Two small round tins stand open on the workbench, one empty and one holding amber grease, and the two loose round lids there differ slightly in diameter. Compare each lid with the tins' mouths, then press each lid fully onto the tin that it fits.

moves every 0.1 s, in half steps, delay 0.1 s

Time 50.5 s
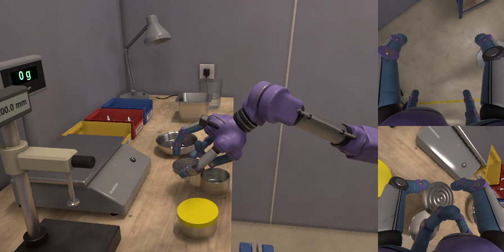C521 R504600430430569516522500598084t500449679i545500679m497552679r526500613 L601546215470594485472506596195t500610679i610500679m500390679r390500679

R543504504501500496500
R552504507501500496500
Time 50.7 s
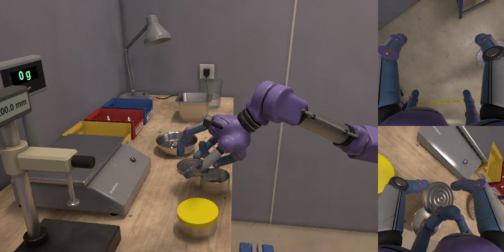C521 R508600431431570516523500597084t500449679i545500679m497552679r526500613 L601546215470594485472506596195t500610679i610500679m500390679r390500679

R556506506498500494500
R554508504498500494500
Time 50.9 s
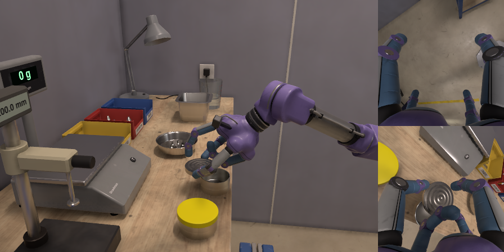C521 R514601431432571516523500597084t500449679i545500679m497552679r526500613 L601546215470594486472506596195t500610679i610500679m500390679r390500679

R541512504
R528514504499500496500
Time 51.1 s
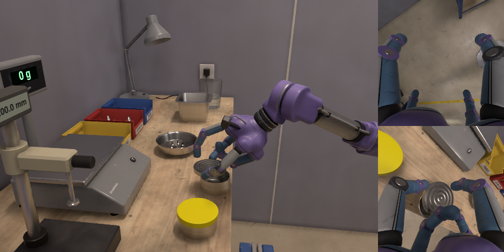C521 R519602432433572516523500597084t500449679i545500679m497552679r526500613 L601546215470594486472506596195t500610679i610500679m500390679r390500679

R513514502
R504512501
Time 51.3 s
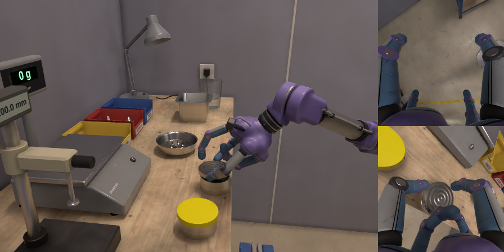C521 R522603432433573516523500597084t500449679i545500679m497552679r526500613 L601546215470594485472506596195t500610679i610500679m500390679r390500679

R500510500
R500508500
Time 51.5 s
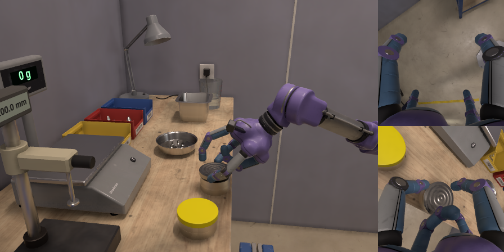C521 R522605432434573516523500597084t500449679i545500679m497552679r526500613 L601546215470594485472506596195t500610679i610500679m500390679r390500679

R500506500
R500506500
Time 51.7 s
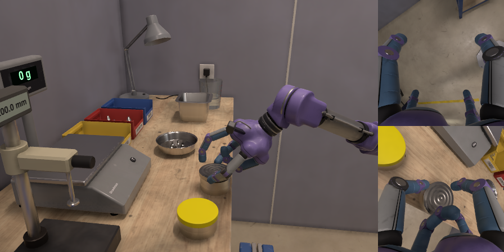C521 R522606432434573516523500597084t500449679i545500679m497552679r526500613 L601546215470594485472506596195t500610679i610500679m500390679r390500679

R502504499
R504504499
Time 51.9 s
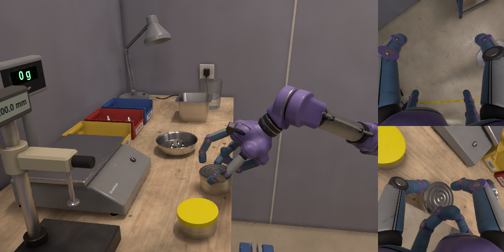C521 R522606432434573516523500597084t500449679i545500679m497552679r526500613 L601546215470594485472506596195t500610679i610500679m500390679r390500679

R504502499
R504500499
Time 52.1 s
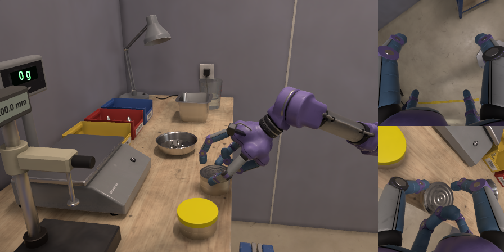C521 R522607432434573516523500597084t500449679i545500679m497552679r526500613 L601546215470594485472506596195t500610679i610500679m500390679r390500679

R504502499501498504500
R502506499502498506500
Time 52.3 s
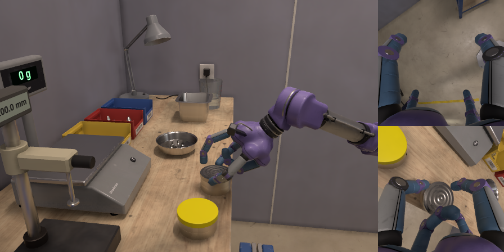C521 R523607432433573516523500597084t500449679i545500679m497552679r526500613 L601546215470594485472506596195t500610679i610500679m500390679r390500679

R500508500500500506500
R500508500500500506500
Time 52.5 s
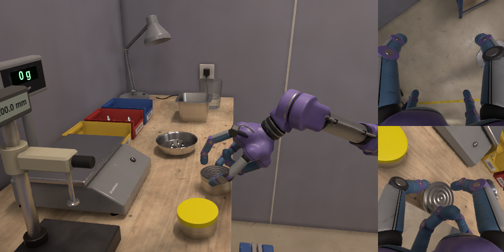C521 R523607432432571516522500598084t500449679i545500679m497552679r526500613 L601546215470594485472506596195t500610679i610500679m500390679r390500679

R500506500
R500506500501500502500
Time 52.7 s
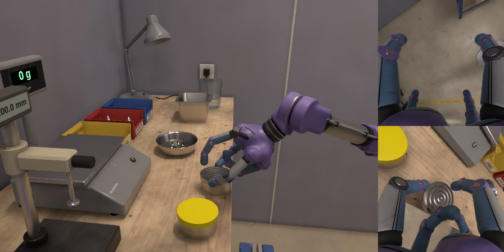C521 R523608432430570516522500598084t500449679i545500679m497552679r526500613 L601546215470594485472506596195t500610679i610500679m500390679r390500679

hold
hold
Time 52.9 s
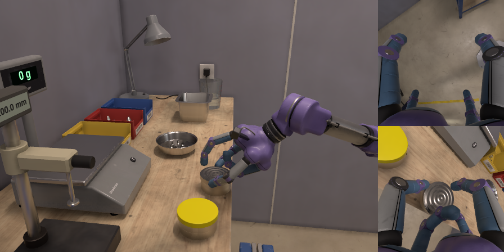C521 R523608432430569516522500598083t500449679i545500679m498552679r526500613 L601546215470594485472506596195t500610679i610500679m500390679r390500679

hold
Rt500484499i494500501m500511500
Rm500512501
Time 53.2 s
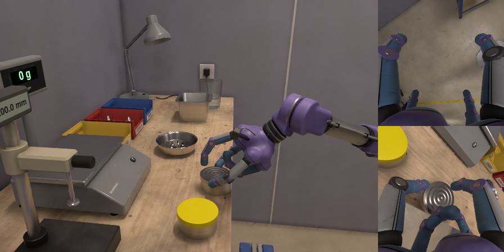C521 R523608432430569516522500598083t500449679i545500679m498552679r526500613 L601546215470594485472506596195t500610679i610500679m500390679r390500679

Rt500483499i494500501m500513501
Rt500495500i494500501m501511500
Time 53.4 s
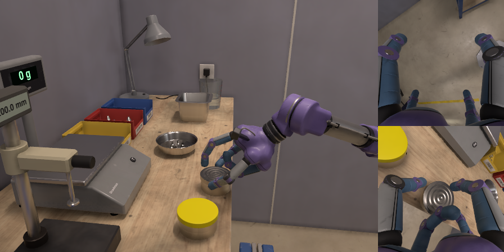C521 R523609432430570516522500598102t500437679i541500680m498558679r526500613 L601546215470594485472506596195t500610679i610500679m500390679r390500679

Rt500503500i494500501m501506499
Rt500506501i494500501m501503499
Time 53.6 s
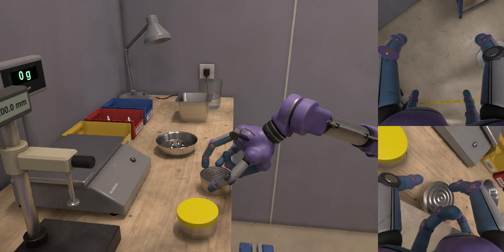C521 R523609432430570516522500598115t500431678i538500680m499565680r526500613 L601546215470594485472506596195t500610679i610500679m500390679r390500679

Ri492500500m501500500
Ri491500499
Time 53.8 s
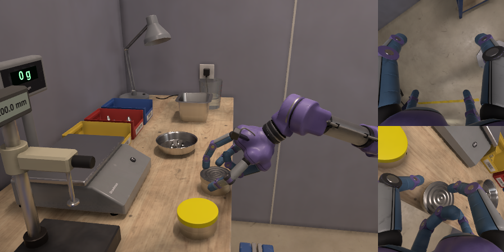C521 R523609432430570516522500598113t500435679i534500681m499568679r526500613 L601546215470594485472506596195t500610679i610500679m500390679r390500679

Rt500501500i490500498
Ri493500498
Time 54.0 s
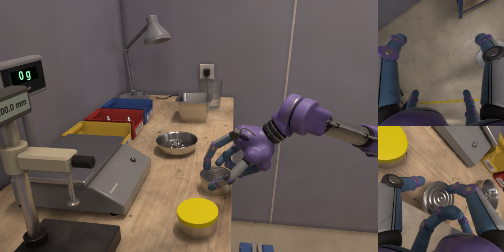C521 R523609432430570516522500598111t500437679i529500681m500568679r526500613 L601546215470594485472506596195t500610679i610500679m500390679r390500679

hold
hold
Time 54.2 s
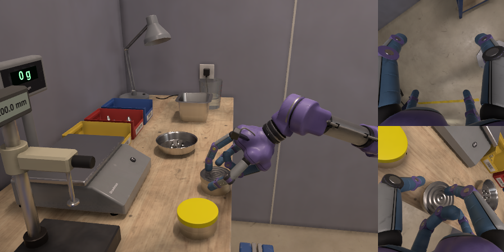C521 R523609432430570516522500598111t500437679i524500680m500568679r526500613 L601546215470594485472506596195t500610679i610500679m500390679r390500679

R504500499498500494500
R510498497498500486500
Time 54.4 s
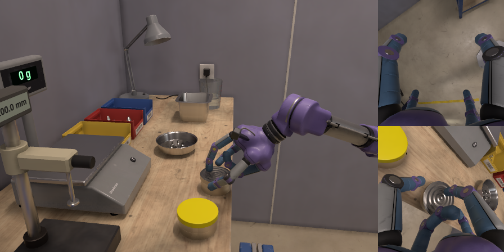C521 R523609432430570516522500598111t500437679i523500679m500568679r526500613 L601546215470594485472506596195t500610679i610500679m500390679r390500679

R513496494496500480500
R513496494495500478500
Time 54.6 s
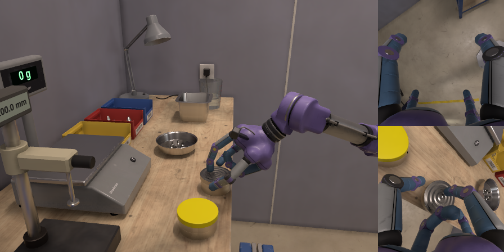C521 R524609431433573515522500597111t500437679i523500679m500568679r526500613 L601546215470594485472506596195t500610679i610500679m500390679r390500679

R513496496495500478500
R511496495497500482500
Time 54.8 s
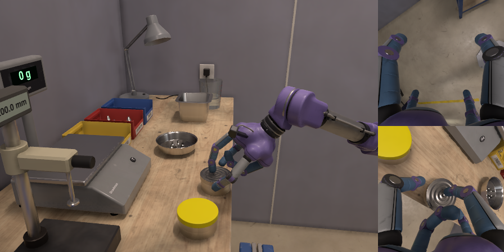C521 R525608431439578514522500598111t500437679i523500679m500568679r526500613 L601546215470594485472506596195t500610679i610500679m500390679r390500679

R505504496497500490500
R502512499
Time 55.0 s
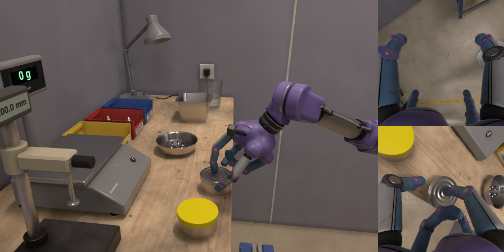C521 R527608430444582513522500598111t500437679i523500679m500568679r526500613 L601546215470594485472506596195t500610679i610500679m500390679r390500679

R500516500
R500518500
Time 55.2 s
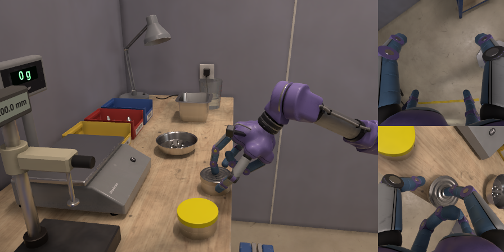C521 R527609430445582512522500598111t500437679i523500679m500568679r526500613 L601546215470594485472506596195t500610679i610500679m500390679r390500679

R500524500i498500499
R501528502i496499499
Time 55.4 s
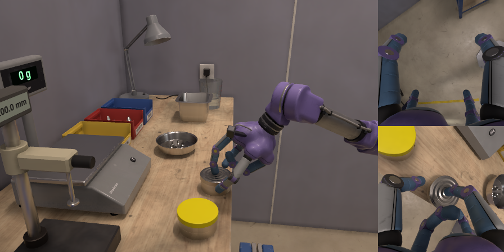C521 R527609430444582512522500598111t500437679i524501679m500568679r526500613 L601546215470594485472506596195t500610679i610500679m500390679r390500679

R499530502i494498499
R499532502i492497500
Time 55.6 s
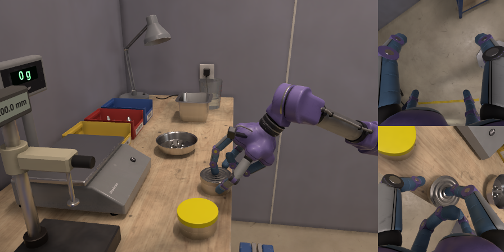C521 R527610430443581513522500598111t500437679i525501679m500568679r526500613 L601546215470594485472506596195t500610679i610500679m500390679r390500679

Ri493496500
Ri493495500
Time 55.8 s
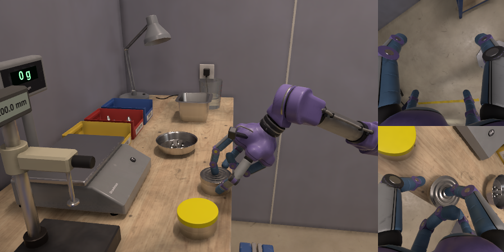C521 R527610430443581513522500598111t500437679i525501679m500568679r526500613 L601546215470594485472506596195t500610679i610500679m500390679r390500679

R497522503i492494499
R497510503i491494499
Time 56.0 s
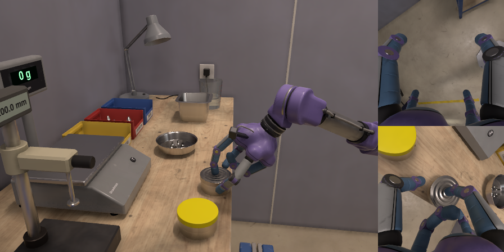C521 R527609430442581513522500598111t500437679i524501680m500568679r526500613 L601546215470594485472506596195t500610679i610500679m500390679r390500679

R497494503i490493497
R498480501i491494496
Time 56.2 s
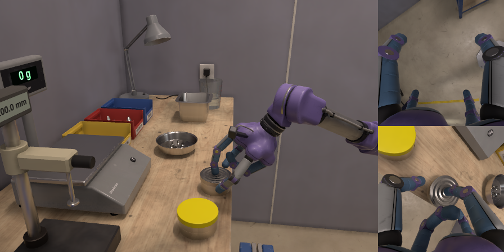C521 R527609430443581513522500598111t500437679i523500680m500568679r526500613 L601546215470594485472506596195t500610679i610500679m500390679r390500679

R499472498i496497497
R500472500i503504499
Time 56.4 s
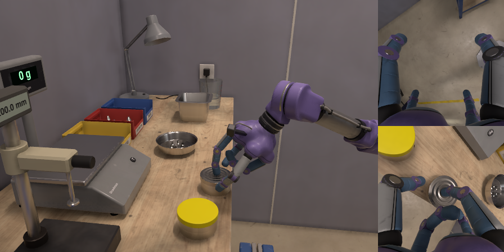C521 R527607430444582513522500598111t500437679i516494678m500568679r526500613 L601546215470594485472506596195t500610679i610500679m500390679r390500679

R499482502i506505501
Ri506504502
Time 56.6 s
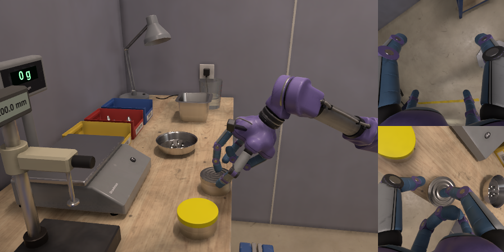C521 R527604430445583512522500598111t500437679i516495677m500568679r526500613 L601546215470594485472506596195t500610679i610500679m500390679r390500679

Ri504502502
hold
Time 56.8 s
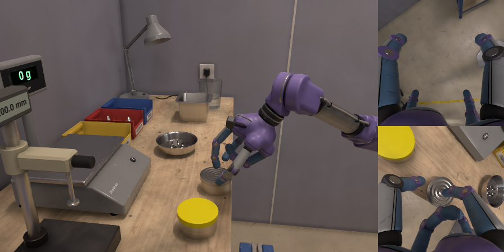C521 R527603430445583512522500598111t500437679i520499678m500568679r526500613 L601546215470594485472506596195t500610679i610500679m500390679r390500679

R500498500t500506500i520501502m500489500r487500525
R500480500t500494500i547500500m500501500r441500559
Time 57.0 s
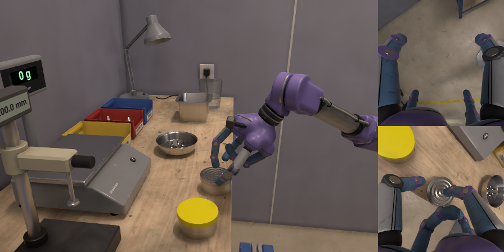C521 R527603430445583512522500598111t500437679i522500679m500568679r526500613 L601546215470594485472506596195t500610679i610500679m500390679r390500679

R502458499t500481499i555500499m500515499r406500560
R506436498t500468500i552500499m500530500r402500538
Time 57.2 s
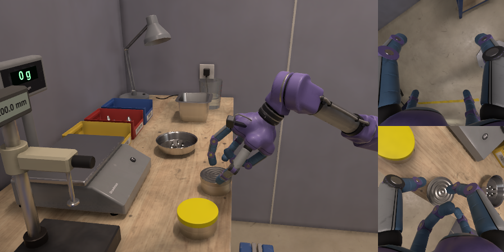C521 R527602430445583512522500598104t500439679i540500680m500562679r511500642 L601546215470594485472506596195t500610679i610500679m500390679r390500679

R511422496501500502500t500465500i544500499m500536500r426500513
R524414495502502506500t500471500i534500499m500528500r453500501
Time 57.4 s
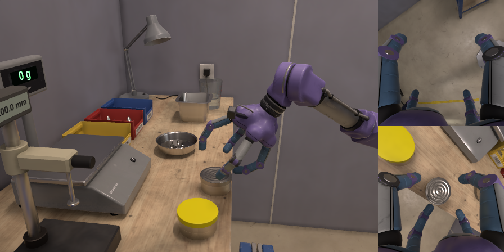C521 R528595430445583512522500598140t500420679i576500680m500579680r443500679 L601546215470594485472506596195t500610679i610500679m500390679r390500679

R533414492502502508500t500485500m500519499r470500498
R539428492502500508500t500493499r484500497
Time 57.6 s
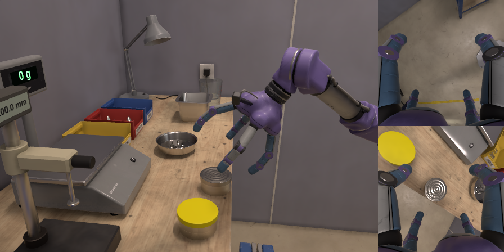C521 R530586429443581513523500597185t500397680i602500680m500601680r406500682 L601546215470594485472506596195t500610679i610500679m500390679r390500679

R539444492500498508500t500496500
R533458492500500506500t500497499
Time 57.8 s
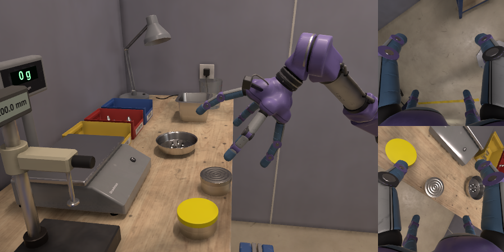C521 R534578428440579514523500597196t500392679i610500679m500610679r392500680 L601546215470594485472506596195t500610679i610500679m500390679r390500679

R525470492501500504500t500501500
R513486496t500501500
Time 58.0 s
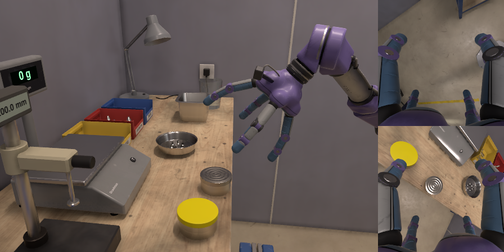C521 R538573428438577514523500597196t500389679i610500679m500610679r391500679 L601546215470594486472506596195t500610679i610500679m500390679r390500679

hold
hold
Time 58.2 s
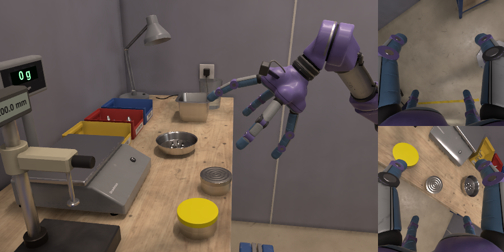C521 R539571427438577515523500597196t500390679i610500679m500610679r390500679 L601546215470594485472506596195t500610679i610500679m500390679r390500679

hold
hold
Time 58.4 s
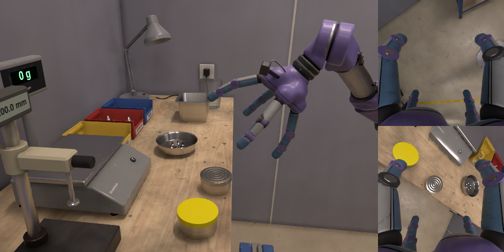C521 R539571427438577515522500597196t500390679i610500679m500610679r390500679 L601546215470594485472506596195t500610679i610500679m500390679r390500679

hold
hold
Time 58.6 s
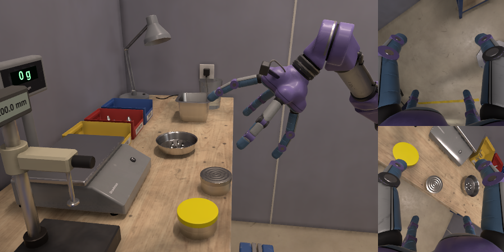C521 R539571427438577515522500597196t500390679i610500679m500610679r390500679 L601546215470594485472506596195t500610679i610500679m500390679r390500679

hold
hold
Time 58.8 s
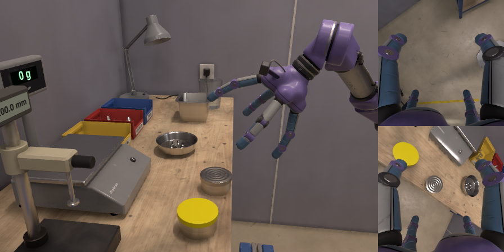C521 R539571427438577515522500597196t500390679i610500679m500610679r390500679 L601546215470594485472506596195t500610679i610500679m500390679r390500679

hold
hold
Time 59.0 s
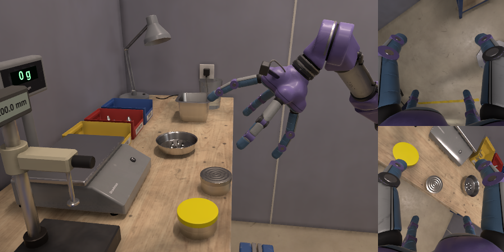C521 R539571427438577515522500597196t500390679i610500679m500610679r390500679 L601546215470594485472506596195t500610679i610500679m500390679r390500679

done
